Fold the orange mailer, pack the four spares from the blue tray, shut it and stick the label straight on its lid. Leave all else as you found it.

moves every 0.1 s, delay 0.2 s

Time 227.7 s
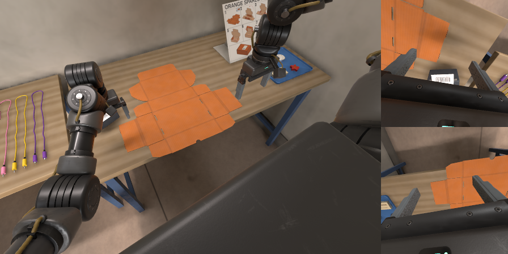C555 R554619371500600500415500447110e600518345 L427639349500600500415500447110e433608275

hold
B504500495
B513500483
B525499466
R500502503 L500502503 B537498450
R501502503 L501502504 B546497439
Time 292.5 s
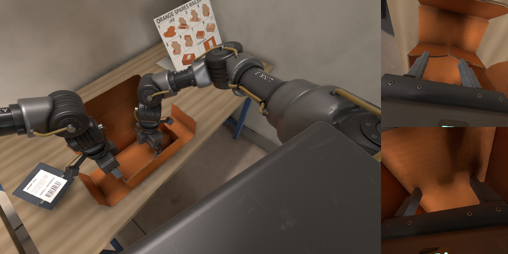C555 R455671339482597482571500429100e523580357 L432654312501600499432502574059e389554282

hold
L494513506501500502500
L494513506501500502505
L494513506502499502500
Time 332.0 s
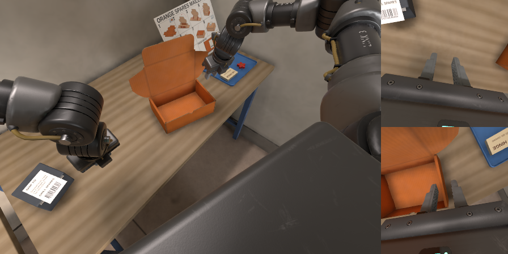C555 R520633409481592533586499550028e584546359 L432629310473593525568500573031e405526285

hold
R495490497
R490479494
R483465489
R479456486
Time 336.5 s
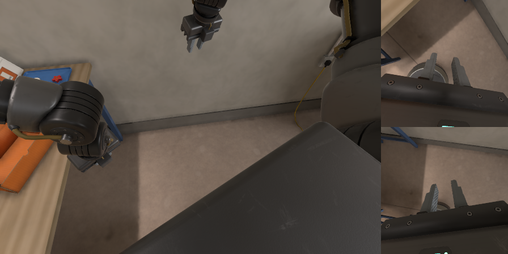C555 R502593397481592533586499550028e573522357 L432629311473593525568500573031e405526285

B500500415
B500500417
B500500419
B500500421
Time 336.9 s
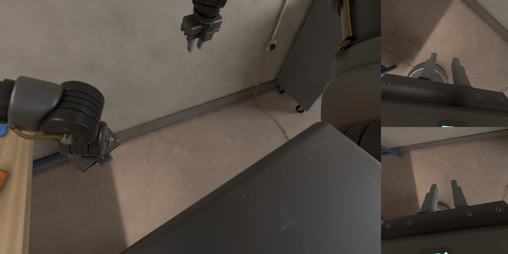C555 R502593397481592533587500550028e573522357 L432629311473593525568500573031e405526284

R500500500 B500500426
B500500429
B500500435
R499499499 B500500441
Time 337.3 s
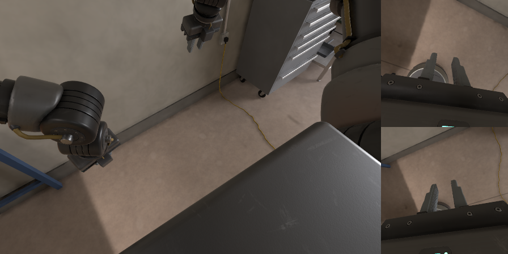C555 R502593397481592533587500550028e573522357 L432629311473593525568500573031e405526285

L499500499 B500500448
B500500454
R498500499 L498500499 B501500461
B500500468
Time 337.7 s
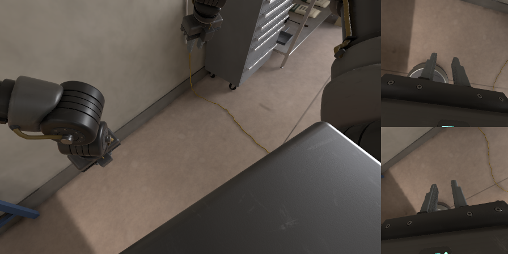C555 R502593397481592533587500550028e572522357 L432629311473593525568500573031e405527285

B500500477
B500500485
R498499499500499500500 L499500498 B501500493
B501500501
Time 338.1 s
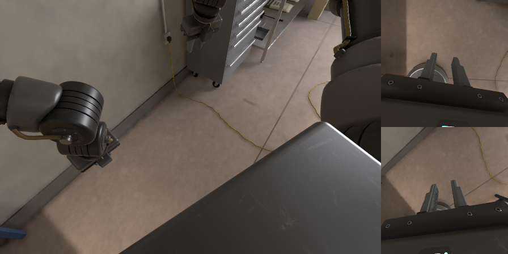C555 R502593397481592533587500550028e572522357 L432629310473593525568500573031e405526284

B504500508
B509500516
L499500501 B513501523
R497501502 B517501530
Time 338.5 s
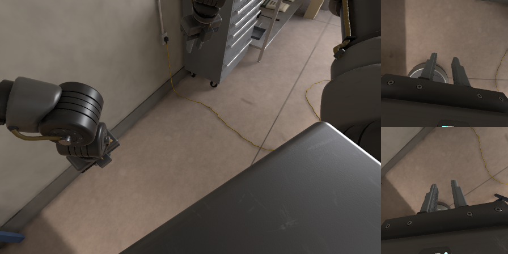C555 R501593397481592533586500550028e572522358 L431629310473593525568500573031e404527285

B520501535
L498500499 B524501541
B527501547
B531502553
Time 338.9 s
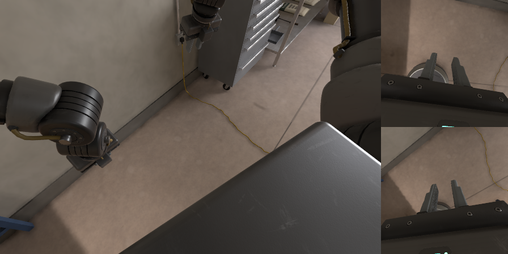C555 R501593397481592533586500550028e572522358 L431629310473593525568500573031e404526285

R498500500 B534502558
B537502564
B539503567
B542503574
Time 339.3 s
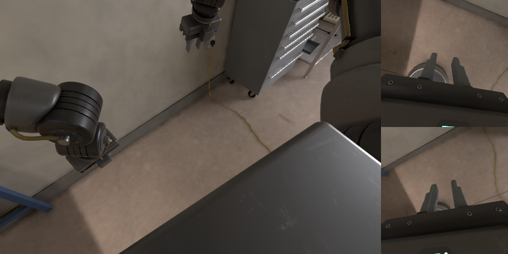C555 R501593397481592533586500550028e571522358 L431629310473593525568500573031e404526285

R498499499 B543503576
B545504578
L499500499 B547504582
B548504583
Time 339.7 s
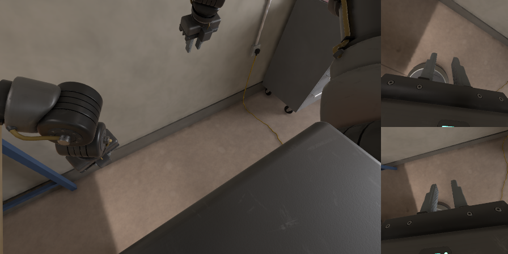C555 R501593397481592533586500550028e571522358 L431629310473593525568500573031e404526284

B549504585
R498500499 B549504586
R499499498 B550505587
B549505586
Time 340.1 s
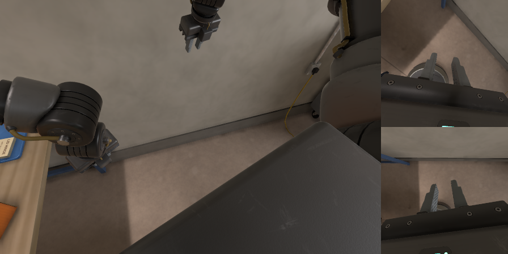C555 R501593397481593533586500550028e571522357 L431629310473593525568500573031e404526284

B549505586
B548505583
B548504582
B546504578
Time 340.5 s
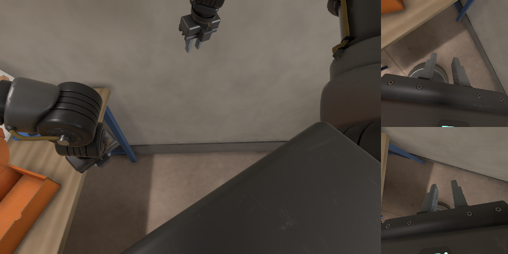C555 R501593397481593533586500550028e571522357 L431629310473593525568500573031e404526284

B544504576
B542504574
B540504567
B537503562
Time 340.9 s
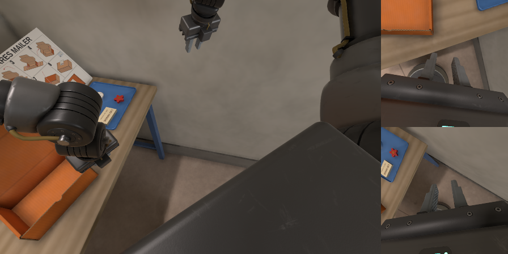C555 R501593397481593533586500550028e571522357 L431629310473593525568500573031e404526284

R501499499 B534503555
B531502550
L502499499 B528502545
R501499499 B525502539
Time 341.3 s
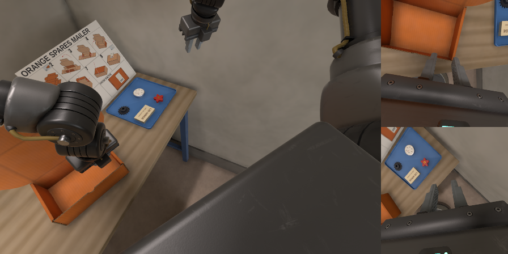C555 R501593397481593533586500550028e572522357 L431629310473593525568500573031e405526284

B521501532
R501499499 B517501525
B514501521
R503499498 B510501517
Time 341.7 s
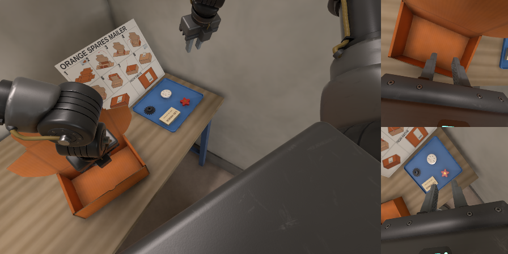C555 R501593397481593533586500550028e572522357 L432629310473593525568500573031e405526284

R502499499 L501499500 B506501510
B502501506
B500501515
B499501532
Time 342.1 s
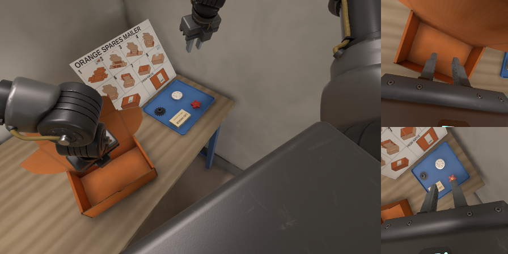C555 R501593397481593533586500550028e572522357 L432629310473593525568500573031e405526284

R498499499 L499500499 B500501548
R494500499 L496501499 B500501552
B500501543
B500501525
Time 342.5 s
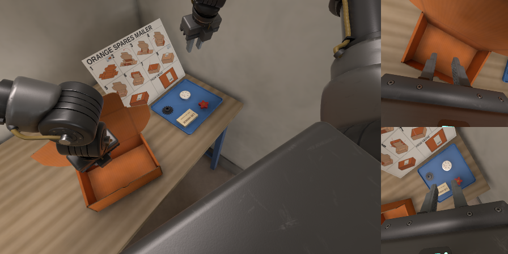C555 R501593397481592533586500550028e571522358 L431629310472593525568500573031e403526285

R505499499
R507500500
hold
R500500500 L500500500
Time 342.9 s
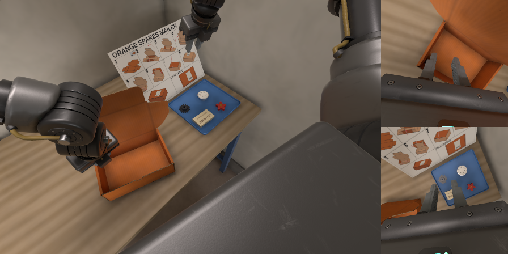C555 R501593397482593533586499550028e573522358 L432629310473593525568500573031e405526285

hold
hold
hold
hold
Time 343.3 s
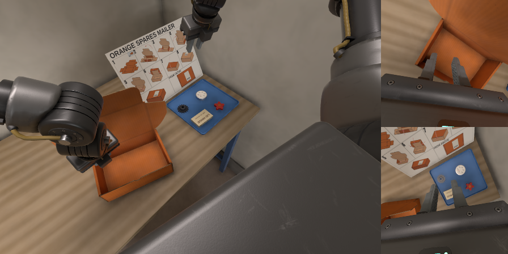C555 R502593397481592533586500550028e572522358 L432629310473593525568500573031e405526285

R502506498499504500503 L497498501499505500500 B500500500
R502513496497508500511 L492496501498510500500
R503521493495513500500 L488494502497515500500
R505527492494517501507e493502502 L486492503497518500500
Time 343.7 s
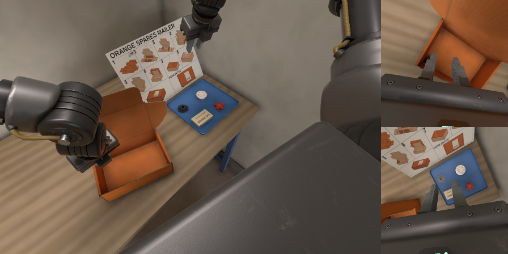C555 R501594397481593533587500549029e571522358 L431629310473593525570501572031e403526284

R507529491494519501500 L486492503497520501500
R508529490494520501508 L486492502497521501500
R508530490493520501500 L486492502496521500500
R507530490493520501507 L485491503496520500500
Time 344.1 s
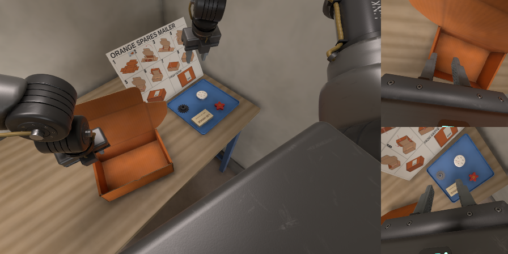C555 R504604394488595529596504528046e570524359 L426626312479594527585504553031e395524279

R507530491494519500500 L485491503497520500500
R507529490494519500507 L486492502497520501500
R507529490493519501500 L486492502496521501500e484493483
R506529490493519501508 L486492502496520501503
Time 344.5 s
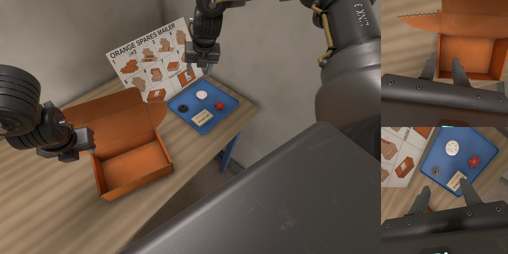C555 R507616390494597523600506500061e567531361 L420623312487595527596506526031e385522271

R507530490494520501500 L486491503496520500500
R506530490494520501507e495517503 L486491503497520500500
R506529490493519501500e497515502 L485492502497521500500
R505529490493519501508 L485492501496521501500
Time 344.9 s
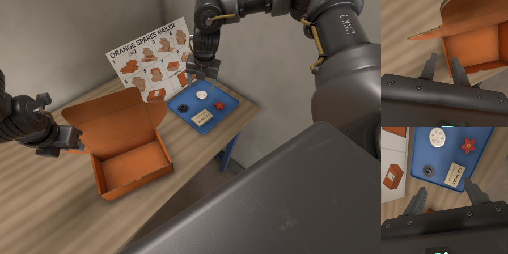C555 R509628386498599515596506472076e565538363 L414619313493597525600508497034e378519264

R506529490494519500500 L485492501496520501500
R506528491494519501503 L486490502497520501500
R505524492495516501500 L486492502497520500500
R504517494496511501500 L485492502496520500500
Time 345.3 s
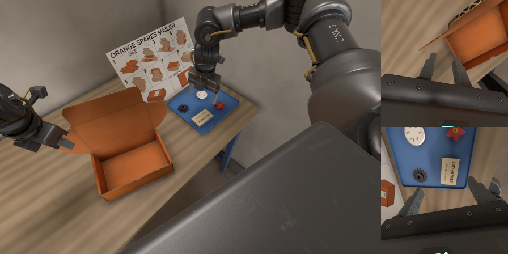C555 R512641382500600506584503446091e565545363 L408616314499598521594508468034e374518259

R501508496498506500500 L484492501496520501500
R500502499 L485491501496521501500e503490498
L485491501496521501500
L486491502497520500500
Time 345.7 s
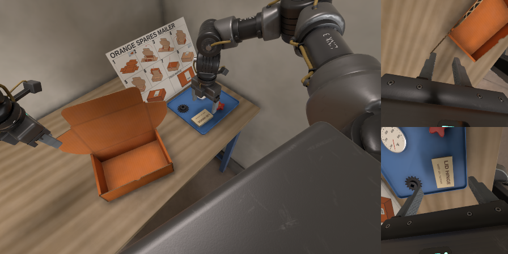C555 R514648379500600500573500432094e565551363 L402612315504599516581506442034e372516256

L485492502497520500500
L485492501497520501500e501500501
L487493501497517501500e502502503
L490495500497513500500
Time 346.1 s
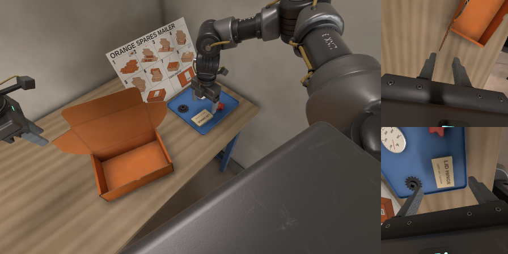C555 R513648379500600500573500432094e565551363 L396609316507599509561503421034e374513255

L495497500498507500500
hold
L500500500
hold
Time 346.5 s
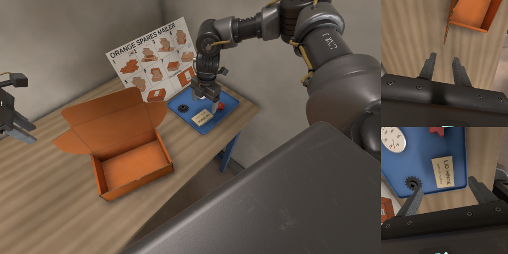C555 R513648379500600500573500432094e565551363 L392606316508600504545500411034e375512256

hold
hold
R500510499500500500497
R499521499
R499534499
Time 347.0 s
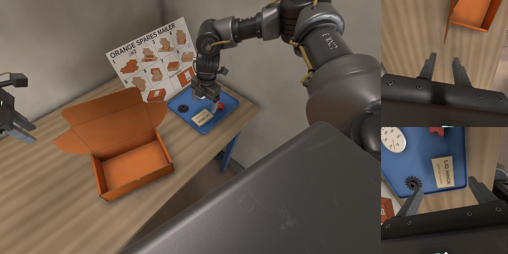C555 R513648379500600500573500432094e565551363 L392606316508600504545500411034e375512256

R498540501500500500497
R499539500
R499530500500500501497
R500521499e495510499
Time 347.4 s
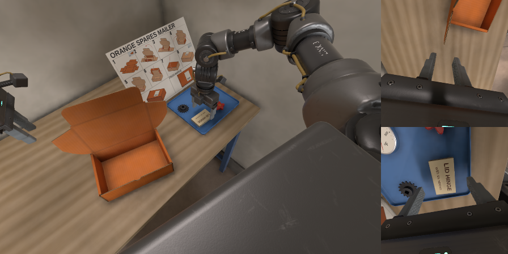C555 R513660379500600500573500432088e562559364 L392606316508600504545500411034e375513256

R500513499e494505500
R500506500e497503500
hold
hold
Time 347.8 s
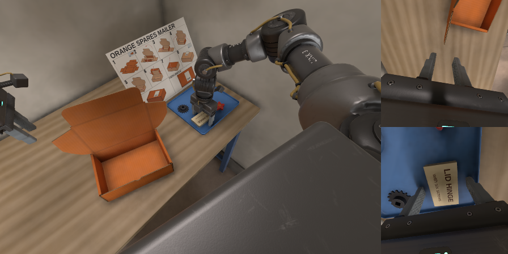C555 R513671379500600500573500432085e559564363 L392607316508600504545500411034e375513256

R500500500500500500497
hold
hold
hold
R500500500501500500497
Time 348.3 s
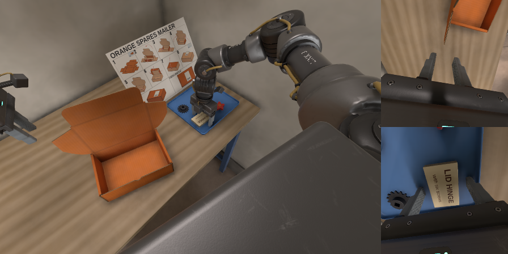C555 R513671379500600500573500432084e559565363 L392607316508600504545500411034e375513256

hold
R500500500500500500497
hold
R500500500500500500497
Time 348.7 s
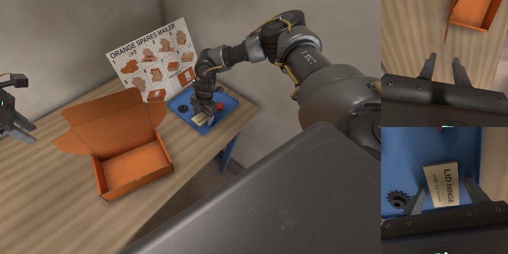C555 R513671379500600500573500432079e559565363 L392607316508600504545500411034e375513256

hold
R500500500500500500497
hold
R500500500500500500497
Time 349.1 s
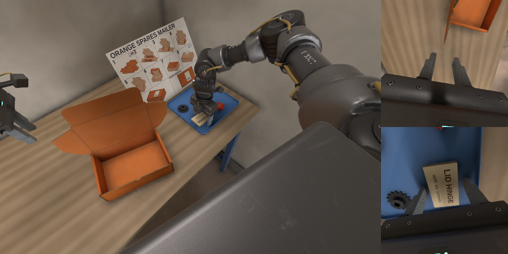C555 R513671379500600500573500432073e559565363 L392607316508600504545500411034e375513256

hold
R500500500500500500497
hold
R500500500500500500497
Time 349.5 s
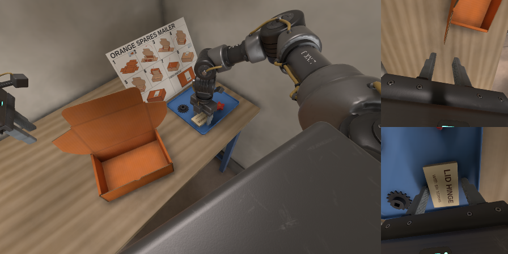C555 R513671379500600500573500432067e559565363 L392607316508600504545500411034e375513256

hold
R500500500500500500497
hold
R500500500500500500497
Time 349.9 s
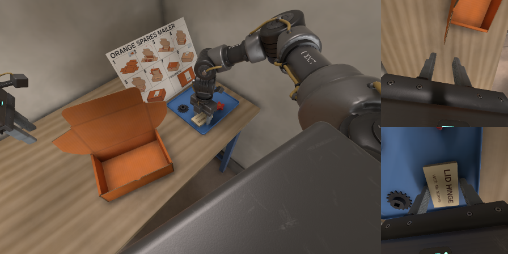C555 R513671379500600500573500432061e559565363 L392607316508600504545500411034e375513256

hold
R500500500500500500497
hold
R500498500
R500493500
R500485500
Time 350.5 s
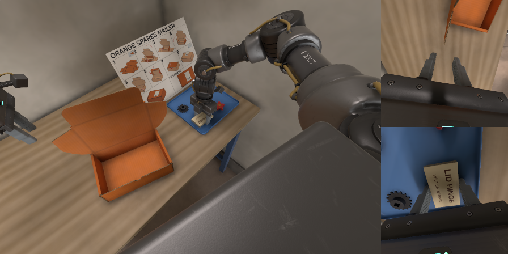C555 R513671379500600500573500432056e559565363 L392607316508600504545500411034e375513256

R500476500
R500468499
R499465499
R500467500
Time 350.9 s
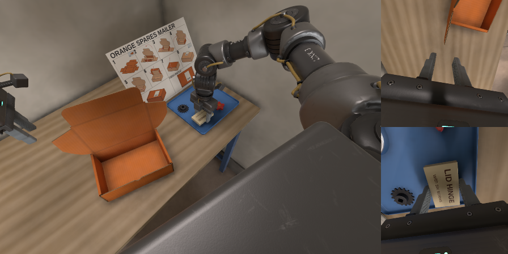C555 R513666379500600500573500432056e561562363 L392607316508600504545500411034e375513256

R500479500
hold
hold
hold
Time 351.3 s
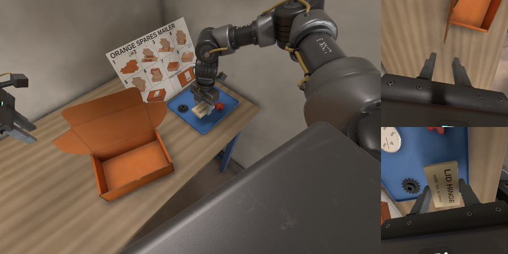C555 R513653379500600500573500432056e564555364 L392607316508600504545500411034e375513256

hold
R500489499
R499479496
R491476483
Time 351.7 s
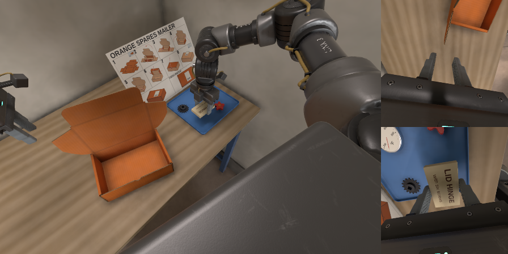C555 R513653379500600500573500432056e563555363 L392607316508600504545500411034e375513256

R483482468e492488501
R476490458
R474497454
R472500452
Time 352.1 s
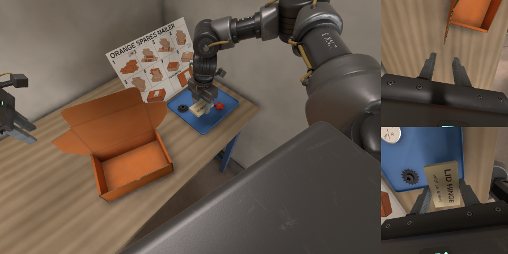C555 R509645373500600500573500432056e563550364 L392607316508600504545500411034e374513256

R470500454
R468500456
R465500458e453500498
R462500460e447490495
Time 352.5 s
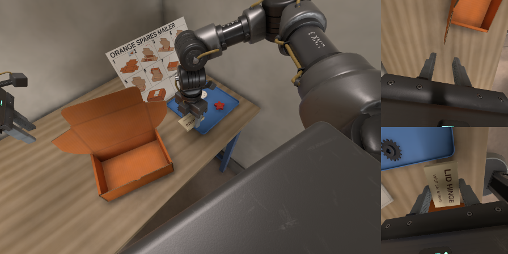C555 R498644354500600500573500432056e552550364 L392606316508600504545500411034e375512256

R460499464500501500500e445490491 Le500499501
R458499466e447497488
R456500469e449503485
R456501471e451505483
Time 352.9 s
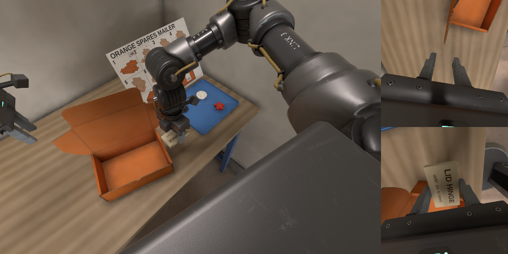C555 R483645338500600500573500432056e531549362 L392607316508600504545500411034e375513256

R458506472e454507480
R466518477
R476531485
R488540493
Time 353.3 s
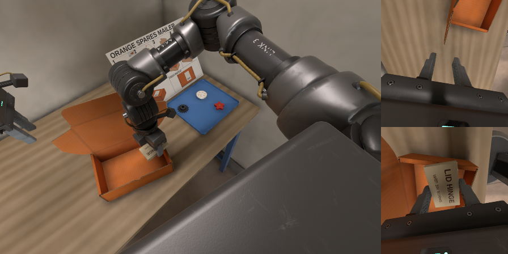C555 R465646325500600500573500431056e511551355 L392607316508600504545500411034e375513256

R497542498
R501536500e502532496
R501527501
R501520500
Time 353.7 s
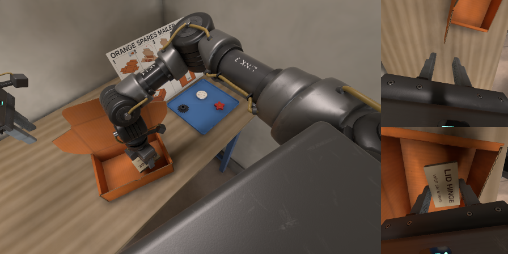C555 R458661321500600500573500431056e503563350 L392607316508600504545500411034e375513256

R500516500500500500511
R500509500
hold
hold
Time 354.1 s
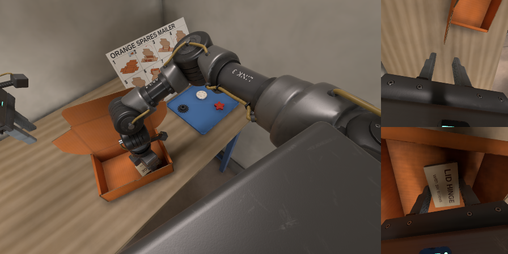C555 R458670321500600500573500431056e503571349 L392607316508600504545500411034e375513256

R500498500
R500488500
R500476500
R501462500
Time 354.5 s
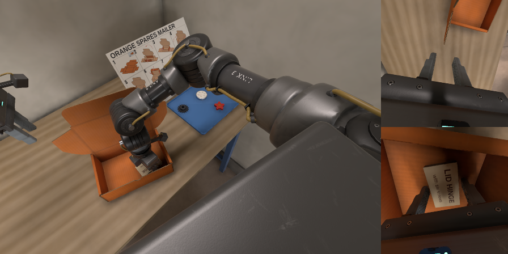C555 R458671321500600500573500431067e503572348 L392607316508600504545500411034e375513256

R502452501500499500500
R509451508502495500500e508459510
R519459515504491500504e513452511
R529475523505487500500e522462512
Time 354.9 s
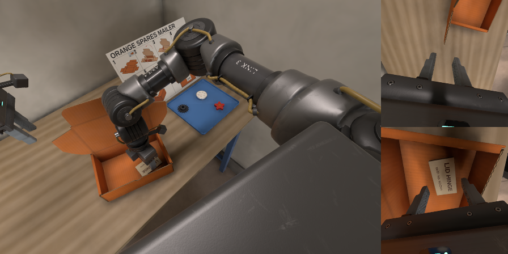C555 R459657322500600500573500432067e505562351 L392607316508600504545500411034e375513256

R534489528506484500507e528478513
R537499531507482500500e533491514
R536501531507481500500e536492514
R536502531507481500500
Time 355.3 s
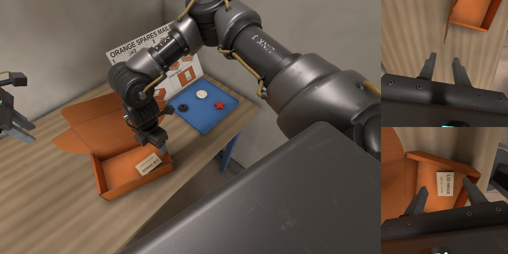C555 R469645330499600507584505445074e513547356 L392606316508600504545500411034e375512257

R535501531507482500505
R534502531507482501500
R532501533508482501500
R530501535508482500500
